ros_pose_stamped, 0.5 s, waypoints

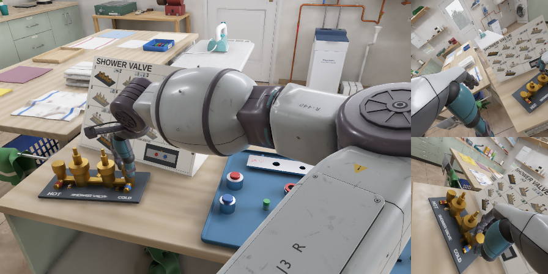R 750 2 72, 1 0 -100, 77 64 0, 22, tips 22 36 153, 34 79 155, 9 78 154. L 673 349 315, 0 0 -100, -100 0 0, 119, tips 21 14 152, 30 -130 154, 6 -130 154. Camera 165 -341 547, 84 19 -51, 22 -98 -1
right_pose: {position: {x: 0.7504, y: 0.0023, z: 0.0724}, orientation: {x: 0.422, y: 0.906, z: 0.001, w: 0.003}}
right_gripper: {position: 0.0220}
right_thumb: {thumb_x: 0.0219, thumb_y: 0.0363, thumb_z: 0.1526}
right_index: {index_x: 0.0338, index_y: 0.0790, index_z: 0.1547}
right_middle: {middle_x: 0.0086, middle_y: 0.0785, middle_z: 0.1539}
left_pose: {position: {x: 0.6733, y: 0.3486, z: 0.3145}, orientation: {x: 0.707, y: -0.707, z: 0.000, w: 0.000}}
left_gripper: {position: 0.1190}
left_thumb: {thumb_x: 0.0215, thumb_y: 0.0137, thumb_z: 0.1519}
left_index: {index_x: 0.0299, index_y: -0.1296, index_z: 0.1536}
left_middle: {middle_x: 0.0058, middle_y: -0.1301, middle_z: 0.1545}

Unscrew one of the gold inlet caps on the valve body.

right_pose: {position: {x: 0.7502, y: 0.0030, z: 0.0722}, orientation: {x: 0.541, y: 0.841, z: 0.000, w: 0.002}}
right_gripper: {position: 0.0274}
right_thumb: {thumb_x: 0.0219, thumb_y: 0.0334, thumb_z: 0.1527}
right_index: {index_x: 0.0340, index_y: 0.0824, index_z: 0.1548}
right_middle: {middle_x: 0.0085, middle_y: 0.0818, middle_z: 0.1539}
left_pose: {position: {x: 0.6734, y: 0.3486, z: 0.3144}, orientation: {x: 0.707, y: -0.707, z: 0.000, w: 0.000}}
